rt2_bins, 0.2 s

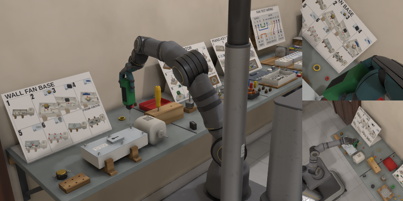R 573 -29 259, -2 1 -100, 100 0 -2, 36, tips 12 14 104, 18 63 105, 3 63 105. Base. Camera -455 760 703, 70 -62 -36, -68 -73 -5

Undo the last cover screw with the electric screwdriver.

0 127 128 129 128 128 128 188 128 128 128 128 128 128 128 128 128 128 128 128
